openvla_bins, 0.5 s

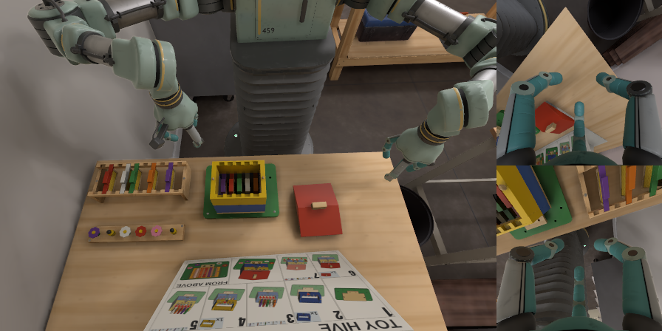R -157 -81 628, 3 37 93, -68 -67 29, 54, tips 0 -35 147, 30 17 146, -30 18 146. L 404 1 663, 3 46 89, 98 15 -11, 59, tips 0 38 146, 33 -19 147, -33 -19 147. Base. Camera 705, -3 -46 -89

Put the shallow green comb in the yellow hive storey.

98 142 134 137 97 63 97 128 128 128 128 128 128 128 128 128 128 128 128 128 128 128 108 128 128 128 128 128 128 128 128 128 128 128 128
